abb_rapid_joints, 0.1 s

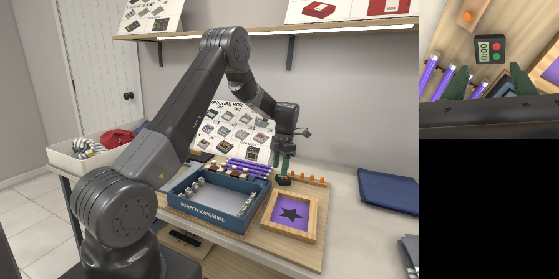R joints 11 57 60 0 64 41, 668 -181 877, -1 1 -100, -78 -62 0, 60. Torso joints 449. Base. Camera -158 -326 1286, 82 46 -34, 49 -87 0
MoveAbsJ [10.8,56.6,60.0,0.4,63.8,40.6], vmax, fine, tool0;
g_MoveTo 60.3;
Set_torso [449.4];
Set_base [0.0,0.0,0.0];

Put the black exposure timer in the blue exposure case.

MoveAbsJ [11.9,58.9,57.8,0.0,63.2,40.4], vmax, fine, tool0;
Set_base [0.1,0.0,0.0];
